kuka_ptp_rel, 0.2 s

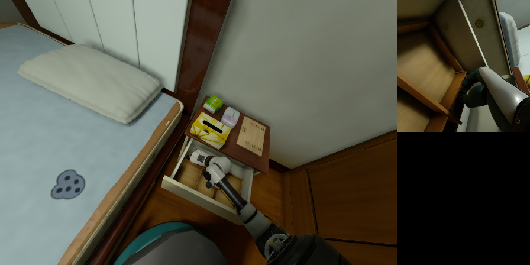R joints 6 29 104 36 -37 -47, 473 -358 37, 27 -28 -92, 75 66 2, 4, tips 15 36 125, 23 55 125, 7 54 125, -10 43 56, -22 42 51. Torso joints 20. Base. Head -33 31. Camera 298 -53 766, 37 -47 -80, -48 -84 26

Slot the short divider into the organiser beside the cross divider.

PTP_REL {A1 -0.04, A2 0.01, A3 0.05, A4 -0.05, A5 0.01, A6 0.04}
GRIP(15.5)
SET_thumb({thumb_x 0.1, thumb_y -2.8, thumb_z -0.4})
SET_index({index_x -0.3, index_y 4.8, index_z -0.2})
SET_middle({middle_x 0.0, middle_y 4.6, middle_z -0.4})
SET_ring({ring_x 0.4, ring_y -1.0, ring_z 3.6})
SET_little({little_x -0.7, little_y -0.2, little_z 1.7})
